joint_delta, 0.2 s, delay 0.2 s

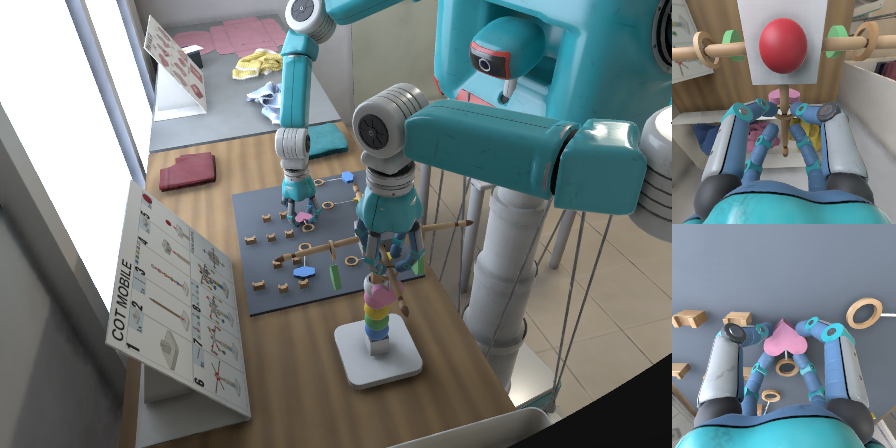R joints 58 48 -106 82 -105 41 109, 399 -319 20, 0 0 -100, -59 81 0, 35, tips 0 -24 123, 26 0 123, 0 25 123, -26 0 123. L joints 72 51 -71 104 -96 85 -84, 446 188 305, 1 -1 -100, -87 -49 0, 23, tips 0 19 123, 18 0 123, 0 -18 123, -19 0 123. Torso joints 637. Base. Camera 706 624 771, -31 -72 -62, -90 43 -6

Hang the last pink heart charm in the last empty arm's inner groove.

R534572522606533517483485t500510496i486500495m500487495r513500495 L534500530525540524551500t500500500i500500500m500500499r500500500 B500500500
